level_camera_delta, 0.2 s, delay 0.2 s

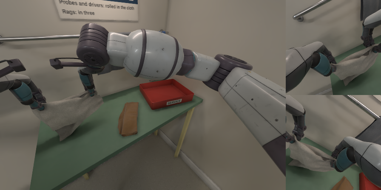R -237 251 413, -11 99 7, -56 -12 82, 3, tips 21 48 151, 30 71 153, 6 73 154. L -387 250 314, 6 98 19, 56 12 -82, 0, tips 21 -49 151, 29 -68 153, 6 -70 153. Base. Head -17 33. Camera 439, 0 54 84, 100 0 0

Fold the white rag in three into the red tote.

R518535470497500499497t501503499i500498499m500500500 L518533470497500498501t501497499i500503499m500500500 B500500500
